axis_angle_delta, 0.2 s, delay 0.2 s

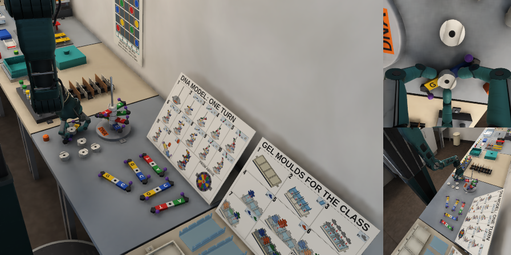R 220 295 8, 1 1 -100, -95 31 0, 46, tips 0 -31 136, 27 16 136, -27 16 136. Base. Camera -137 -939 1016, 49 63 -61, 83 -56 8

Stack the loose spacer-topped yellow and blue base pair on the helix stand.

position: -0.1 -0.1 1.5; rotation: 0.00 -0.01 1.00 0.5; gripper: 4.0; thumb: 0.0 0.4 0.0; index: -0.3 -0.1 0.1; middle: 0.3 -0.1 0.1
base: 0.0 0.0 0.0
